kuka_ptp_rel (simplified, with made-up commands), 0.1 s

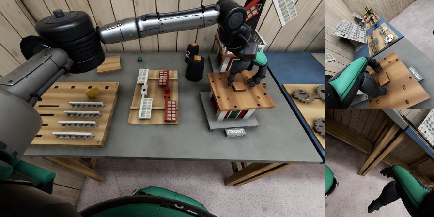R joints -54 5 40 109 78 -41 -63, 115 -449 669, 1 1 -100, 100 0 1, 96, tips 15 -12 123, 21 106 124, 4 106 125, -13 107 122, -28 104 102. L joints 90 17 -85 82 88 -56 -5, 513 -110 981, -1 0 -100, -35 93 0, 53, tips 15 -14 124, 24 -83 125, 6 -80 125, -10 -40 63, -21 -39 57. Torso joints 271. Base. Head 17 49. Camera 115 23 1315, 55 19 -81, 29 -96 -3

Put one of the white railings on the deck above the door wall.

R: PTP_REL {A1 0.02, A2 0.02, A3 -0.01, A4 0.00, A5 -0.05, A6 0.00, A7 0.05}
L: PTP_REL {A1 0.74, A2 -0.12, A3 0.75, A4 -0.06, A5 0.49, A6 -1.06, A7 0.13}
L: GRIP(52.3)
L: SET_ring({ring_x 0.0, ring_y 0.1, ring_z 1.1})
L: SET_little({little_x -0.2, little_y 0.3, little_z 1.3})
